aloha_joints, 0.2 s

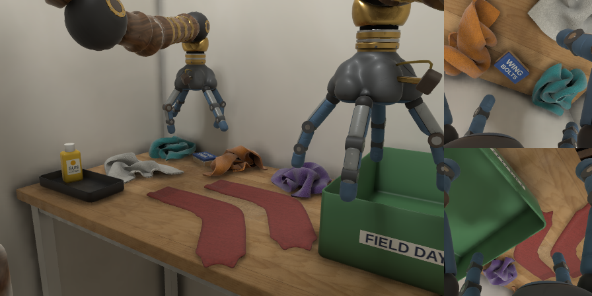R joints 107 44 -117 124 38 -98 -65, 417 -382 162, 0 0 -100, 0 100 0, 195, tips 0 -110 179, 109 0 179, 0 109 179, -109 0 179. L joints -41 34 54 76 -28 -97 -36, 720 155 131, -1 0 -100, -91 41 1, 135, tips 0 82 179, 146 0 158, 0 -73 179, -146 0 158. Torso joints 578. Base. Camera -181 -480 339, 83 50 -25, 52 -86 0
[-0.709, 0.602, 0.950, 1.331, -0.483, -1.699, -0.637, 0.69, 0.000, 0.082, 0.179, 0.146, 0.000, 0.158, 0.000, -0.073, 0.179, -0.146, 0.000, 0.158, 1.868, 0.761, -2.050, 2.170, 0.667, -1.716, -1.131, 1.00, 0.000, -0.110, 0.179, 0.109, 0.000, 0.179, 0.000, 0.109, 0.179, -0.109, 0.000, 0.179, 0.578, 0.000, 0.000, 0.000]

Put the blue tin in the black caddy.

[-0.708, 0.600, 0.949, 1.328, -0.476, -1.685, -0.643, 0.60, 0.000, 0.074, 0.179, 0.145, 0.000, 0.158, 0.000, -0.061, 0.179, -0.146, 0.000, 0.158, 1.868, 0.761, -2.050, 2.170, 0.667, -1.716, -1.131, 1.00, 0.000, -0.110, 0.179, 0.109, 0.000, 0.179, 0.000, 0.109, 0.179, -0.109, 0.000, 0.179, 0.578, 0.000, 0.000, 0.000]
